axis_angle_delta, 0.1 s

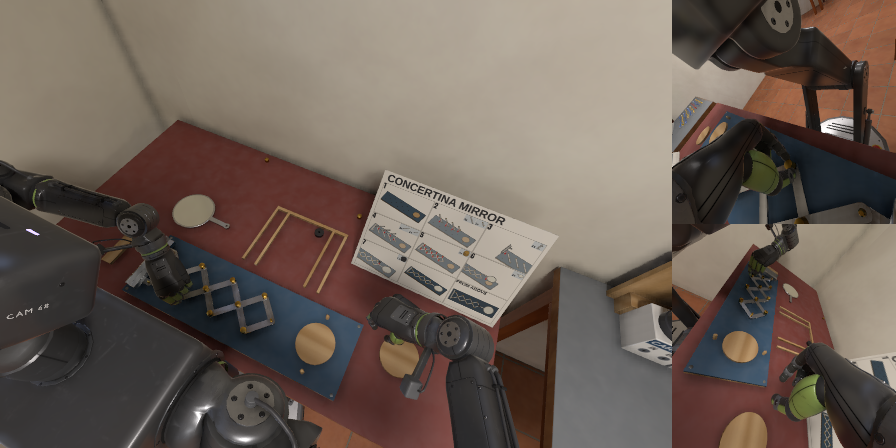R 288 -355 161, 0 0 -100, 33 94 0, 10, tips 15 29 125, 15 64 125, 7 43 74, -10 40 66, -21 39 59. L 184 146 45, -2 -3 -100, 59 81 -4, 5, tips 15 -32 124, 16 -58 126, 6 -45 62, -10 -42 56, -22 -42 51. Base. Camera 77 -300 838, 52 18 -84, 41 -91 6

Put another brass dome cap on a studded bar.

right position: 0.0 0.0 0.0; gripper: 1.0; thumb: 0.0 0.0 0.0; index: 0.0 0.0 0.0; middle: 0.0 0.1 -0.1; ring: 0.0 0.0 0.0; little: 0.1 -0.1 -0.1
left position: 0.0 0.0 0.0; gripper: 0.9; thumb: 0.0 0.4 0.0; index: -0.1 -0.4 0.0; middle: 0.0 0.0 0.0; ring: 0.0 0.1 0.0; little: 0.1 0.0 0.0
base: 0.0 0.0 0.0
